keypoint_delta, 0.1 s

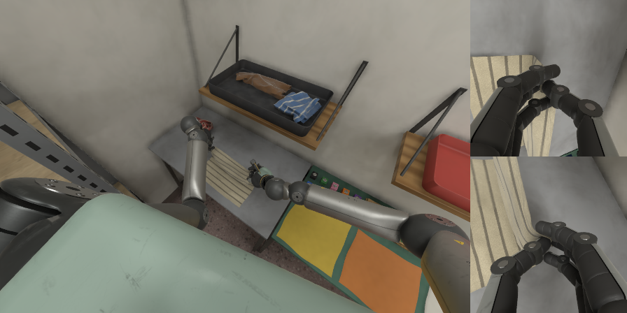R 87 699 406, -23 69 68, 79 -28 54, 0, tips 0 -6 145, 23 -6 144, 0 10 149, -23 -1 144. L -135 699 569, 19 93 31, 60 -36 72, 0, tips 0 1 143, 23 4 144, 0 -13 151, -23 2 144. Base. Head 23 54. Camera 828, 0 82 58, 100 0 0

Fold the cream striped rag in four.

R517503519498496504498496504t500512494i500499500m500487495r500500500 L513503517506495506506497507t500490494i500501500m500518493r500500500 B500500500 E499500
